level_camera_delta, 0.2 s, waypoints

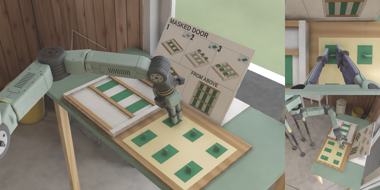R 109 818 1027, 25 94 24, 67 1 -74, 21. Camera 854, 0 58 82, 100 1 0

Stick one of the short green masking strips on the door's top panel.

R512493486524500521479
